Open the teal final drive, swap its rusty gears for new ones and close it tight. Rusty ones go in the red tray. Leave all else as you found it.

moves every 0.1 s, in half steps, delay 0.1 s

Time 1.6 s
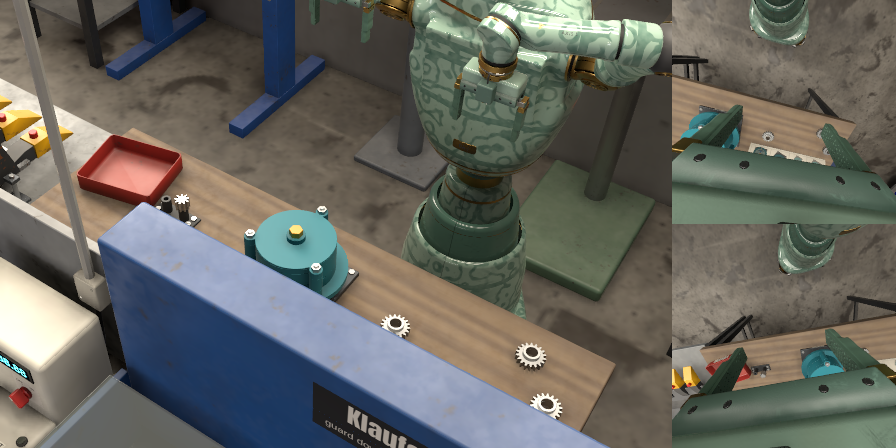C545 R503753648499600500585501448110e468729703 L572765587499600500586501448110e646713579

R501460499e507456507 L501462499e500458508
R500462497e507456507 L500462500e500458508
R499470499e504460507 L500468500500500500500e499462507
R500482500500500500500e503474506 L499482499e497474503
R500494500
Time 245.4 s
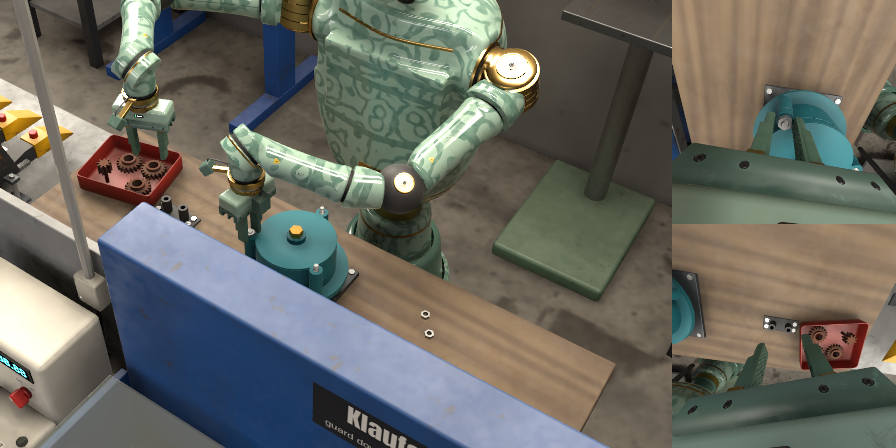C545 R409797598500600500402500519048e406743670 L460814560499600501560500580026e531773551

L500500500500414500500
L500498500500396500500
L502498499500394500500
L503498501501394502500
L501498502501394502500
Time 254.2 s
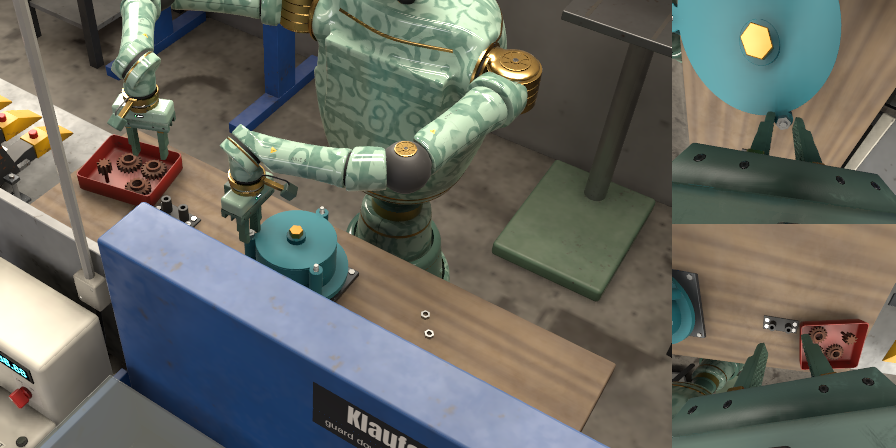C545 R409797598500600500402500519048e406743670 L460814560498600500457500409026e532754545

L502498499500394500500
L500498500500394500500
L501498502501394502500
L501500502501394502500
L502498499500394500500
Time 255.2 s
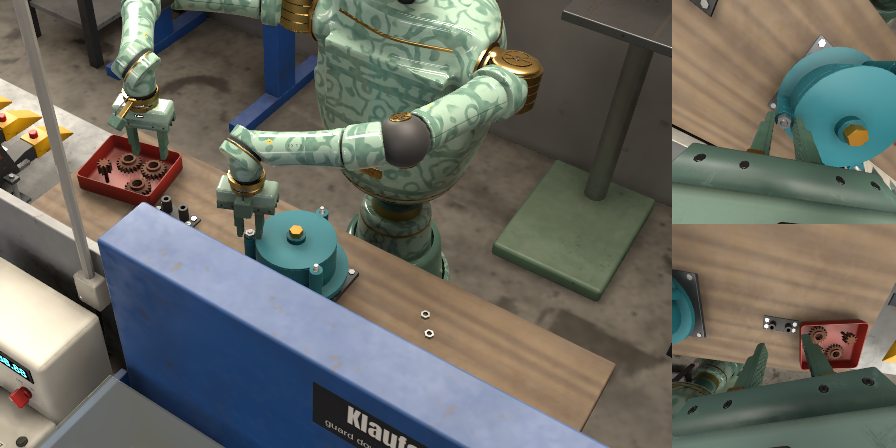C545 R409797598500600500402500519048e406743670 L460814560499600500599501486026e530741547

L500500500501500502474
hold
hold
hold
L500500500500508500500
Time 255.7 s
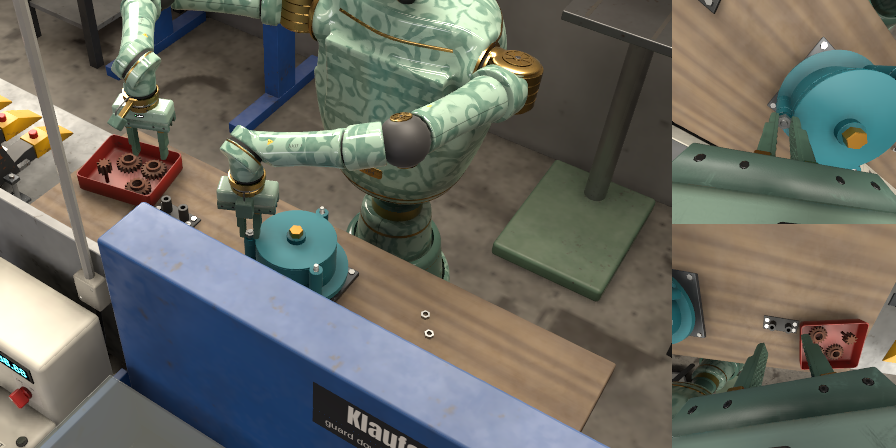C545 R409797598500600500402500519048e406743670 L460814560498600501599502488016e530741547

L500500500500546500500
L500500500500586500500
L502500499500604500500
L502500499500606500500
L502500499500606500500
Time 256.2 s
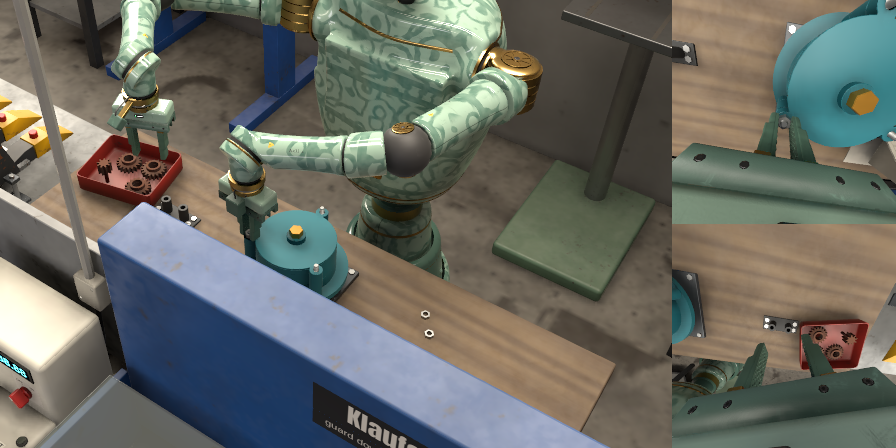C545 R409797598500600500402500519048e406743670 L460814560499600501572502431016e531746546

L502500499498606501500
L502500499498608501500
L502500499498608501500
L502500499500606500500
L502500499499606498500
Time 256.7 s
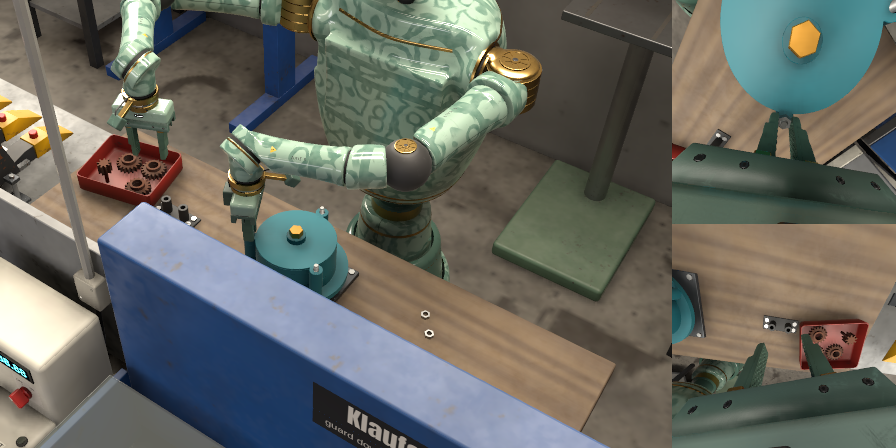C545 R408797598500600500402500519048e406743670 L460814560498600501479501402016e532753545

L502500499497608499500
L502500499498608501500
L502500499498606501500
L502500499498606501500
L500500500498608501500
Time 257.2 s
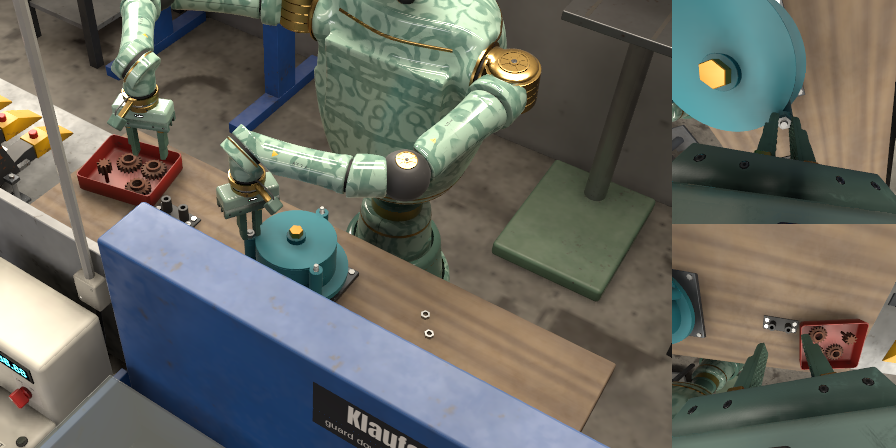C545 R409797598500600500402500519048e406743670 L460814560499600501406499466016e532760545

L500500500498608501500
L499500498498606501500
L499500498498600501500
L499500498498562501500
hold
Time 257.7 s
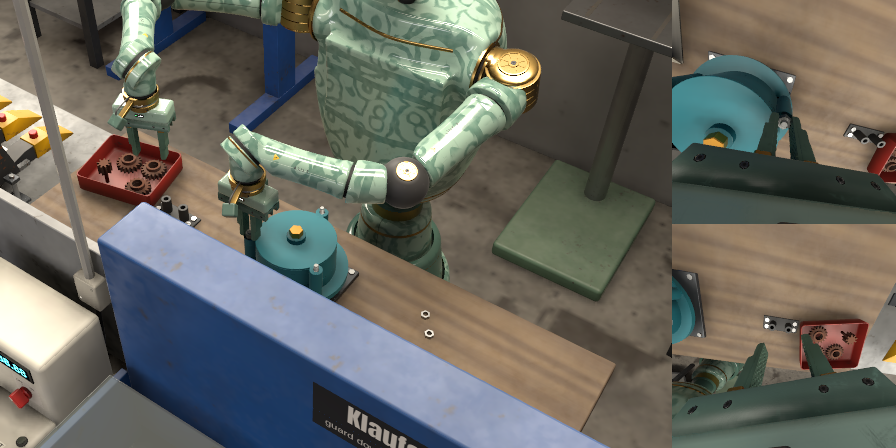C545 R409797598500600500402500519048e406743670 L460814560499600501418498557016e532766547

hold
L499500498500500500500
hold
hold
L499500498498508501500
L499500498498518501500
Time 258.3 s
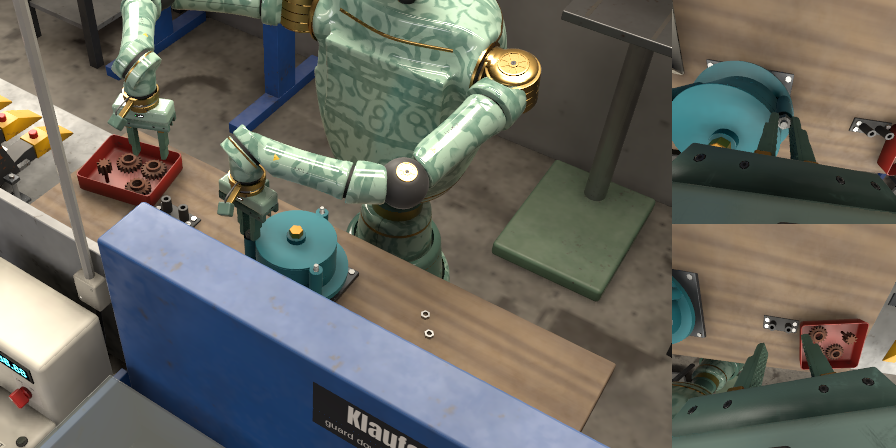C545 R409797598500600500402500519048e406743670 L460814560499600501421498561016e532766547

L499500498498522501500
L499500498498522501500
L499500498500522500500
L499500498500522500500
L499500498498522501500
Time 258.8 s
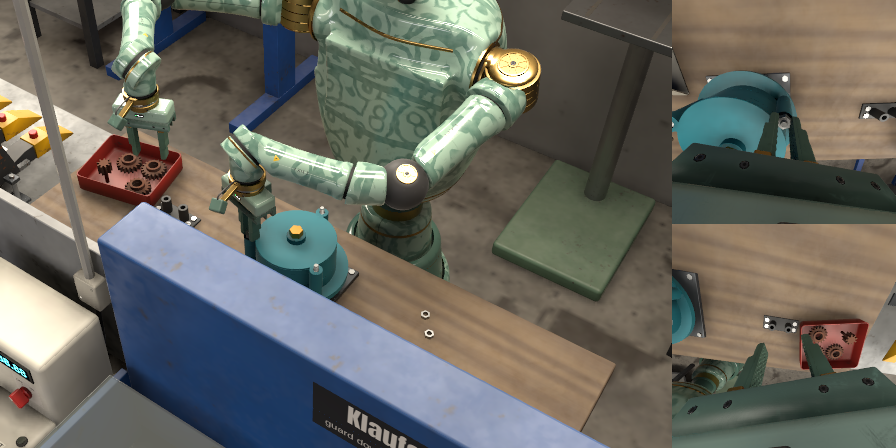C545 R409797598500600500402500519048e406743670 L460814560499600502435498576016e532768548

L499500498498524501500
L499500498498524501500
L499500498500524500500
L500500500500520500500
L500500500500496500500
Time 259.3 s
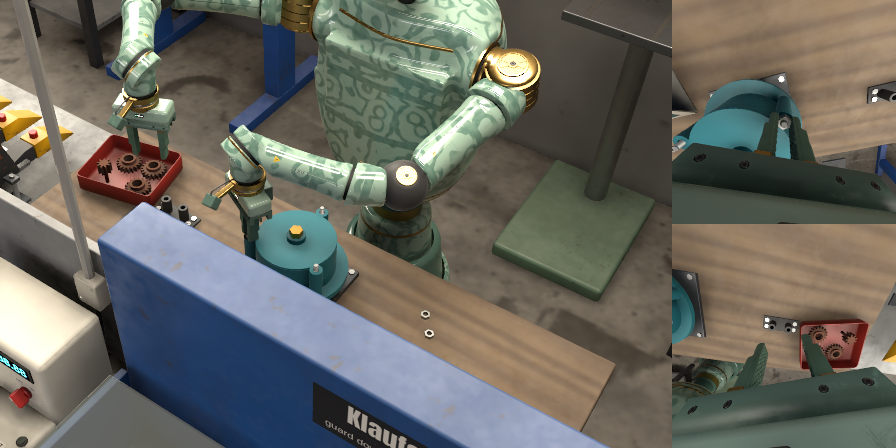C545 R409797598500600500402500519048e406743670 L460814560499600502452498588016e532769548

hold
hold
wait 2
L500500500500500500510
hold
hold
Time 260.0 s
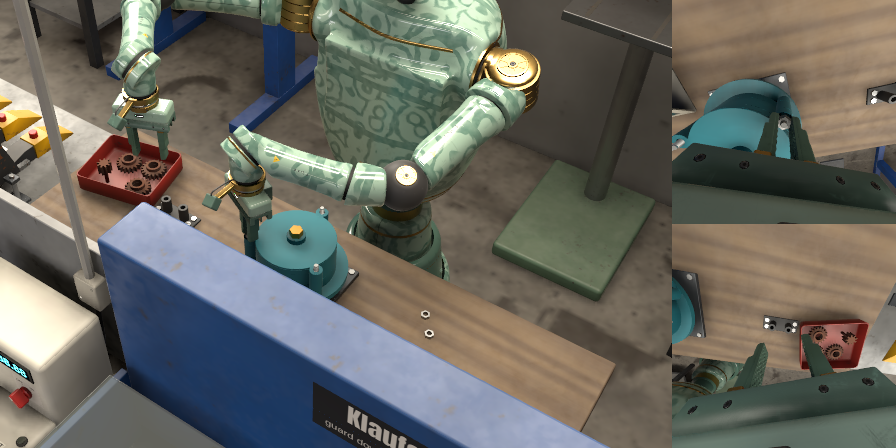C545 R409797598500600500402500519048e406743670 L460814560499600502449498586024e532768548

hold
hold
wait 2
L503476501498498501500
L507454500498496501500
L521452496500486500500
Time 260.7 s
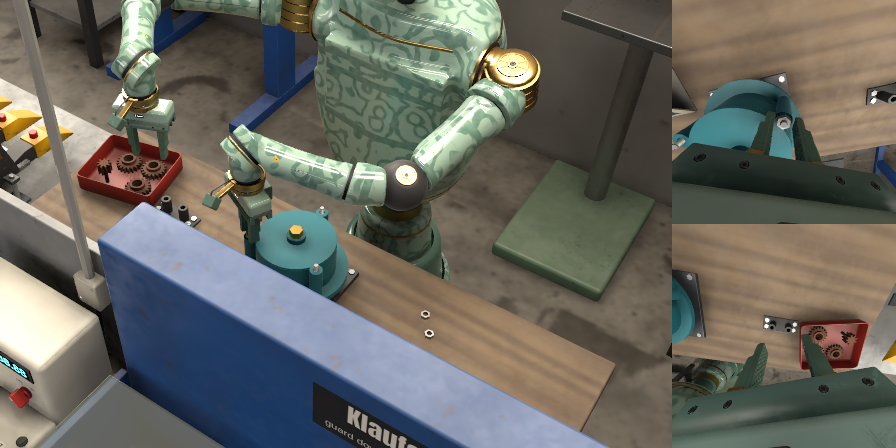C545 R409797598500600500402500519048e406743670 L460812560498600501449498586026e532767548

L538462489500472500500
L558478486500456500500
L577492482502442499503
L602498476502422499500
L620500471502408499500
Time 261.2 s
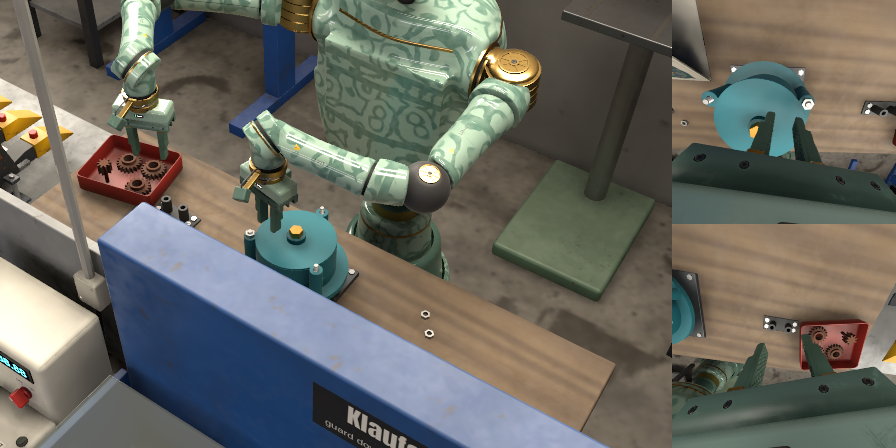C545 R409797598500600500402500519048e406743670 L472804557498600501424498565026e543760537

L623508472502406499500e614480448
L617516473502410499500e610488463
L610530475503416498500e608496474
L604542476503420498500e604504484
L600556477501422497500e601518493
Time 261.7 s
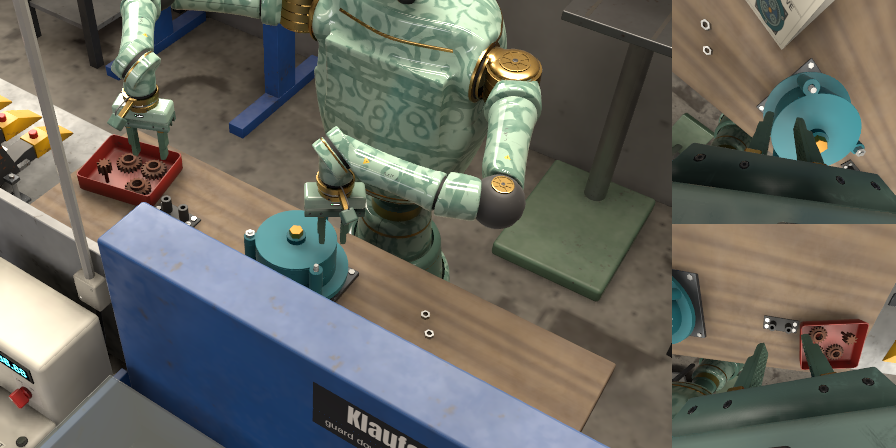C545 R409797598500600500402500519048e406743670 L503807549497600500401497488029e573756524

L600566477501424497500
L603576478502422499500
L604582476502420499500
L602582476502420499500
L595576478502426499500
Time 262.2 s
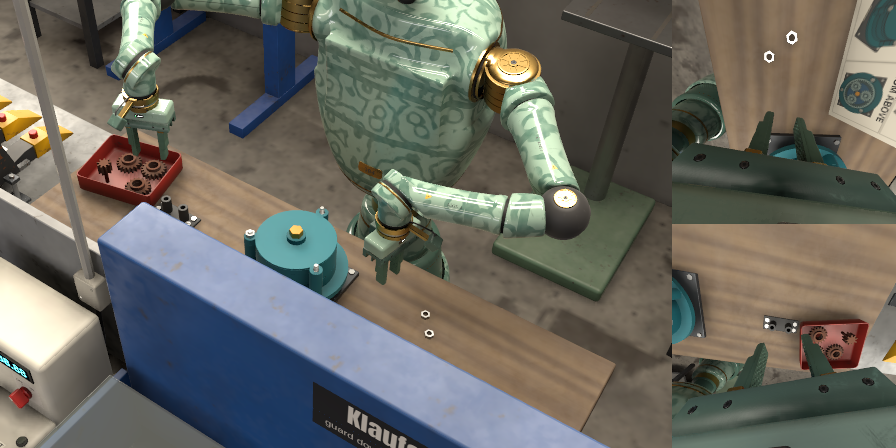C545 R409797598500600500402500519048e406743670 L530826542498600501436499423029e602763526

L577560483499442498500
L553540489499460498500
L527520497500480500500
L509504499500494500500
hold
